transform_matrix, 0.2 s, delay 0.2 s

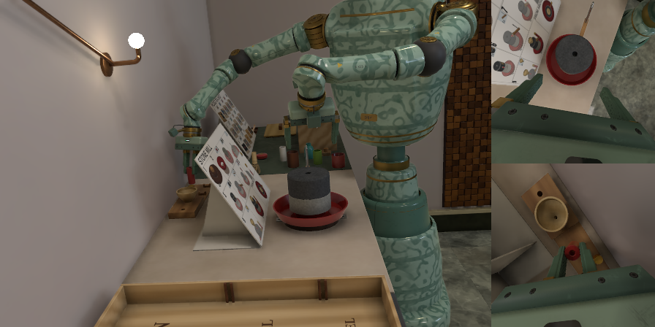R 525 -496 104, 28 7 -96, 24 -97 0, 25. L 529 42 270, -30 -29 -91, -70 71 1, 110. Base. Camera 1510 770 603, -67 -68 -30, -68 72 -10
right matrix: 0.929 0.239 0.281 0.525 0.228 -0.971 0.073 -0.496 0.291 -0.004 -0.957 0.104; gripper: 0.025
left matrix: -0.647 -0.702 -0.298 0.529 -0.641 0.713 -0.286 0.042 0.413 0.006 -0.911 0.270; gripper: 0.110
base: 0.000 0.000 0.000

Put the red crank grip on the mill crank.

right matrix: 0.892 0.367 0.264 0.448 0.352 -0.930 0.106 -0.472 0.285 -0.002 -0.959 0.139; gripper: 0.017
left matrix: -0.648 -0.702 -0.297 0.528 -0.641 0.712 -0.286 0.042 0.412 0.005 -0.911 0.271
